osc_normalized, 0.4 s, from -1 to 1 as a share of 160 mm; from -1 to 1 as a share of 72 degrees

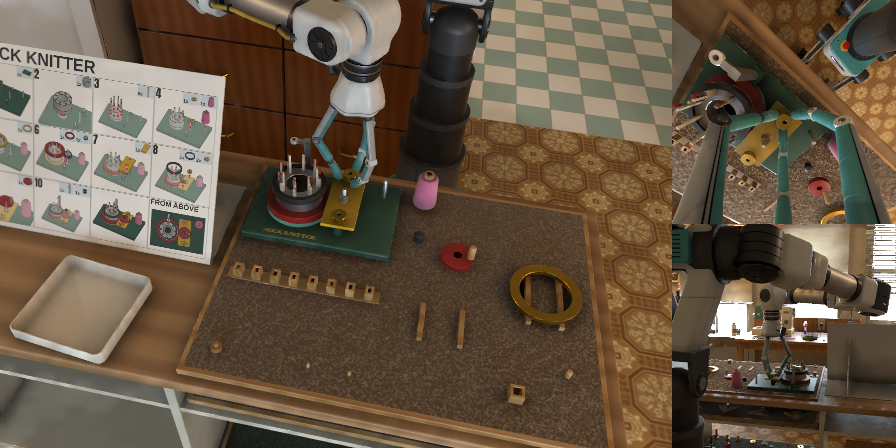R 426 -130 871, 1 -2 -100, -22 97 -3, 22, tips 0 -16 199, 15 10 200, -17 8 200. Base. Camera 1214 7 1583, -68 -13 -72, -23 97 4

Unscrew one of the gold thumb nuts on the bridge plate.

[0.003, 0.002, 0.004, -0.008, 0.015, 0.669, 0.94, 0.000, 0.036, -0.010, -0.052, -0.036, -0.020, 0.064, -0.016, -0.018, 0.000, 0.000, 0.000]
